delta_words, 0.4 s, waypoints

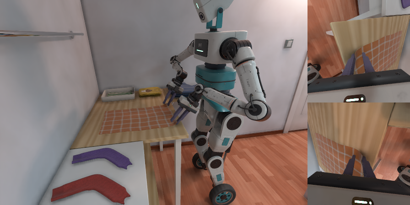R 70 517 1162, -53 81 -24, 82 56 10, 28. L 104 516 882, -57 82 10, -82 -56 -9, 28. Base. Camera 1322, -2 40 92, 100 6 0

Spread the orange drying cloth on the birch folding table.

R right 15 down 1 away 1 tipaway 3 cw 1 tipright 14 open 12 L right 15 away 2 ccw 1 tipright 15 open 11 B500500500
